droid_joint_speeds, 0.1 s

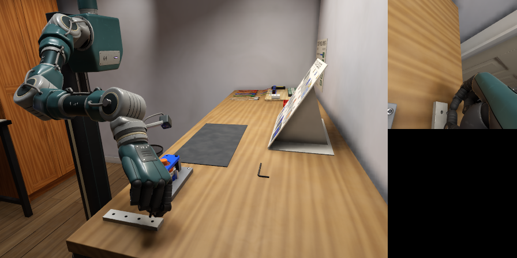R joints 32 47 -17 63 25 -60 17, 597 -554 26, -11 -22 -97, 91 -42 -1, 0, tips 18 38 105, 19 53 107, 7 45 63, -10 42 56, -22 41 51. Torso joints 713. Base. Camera 832 -896 318, -35 89 -30, 94 35 -6

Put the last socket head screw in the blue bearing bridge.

[-0.24, 0.31, 0.24, 0.57, 0.75, -0.11, -0.51, 1.00, 0.000, 0.000, 0.000, 0.000, 0.000, 0.000, 0.000, 0.000, 0.000, 0.000, 0.000, 0.000, 0.000, 0.000, 0.000, 0.000, 0.000, 0.000, 0.00]
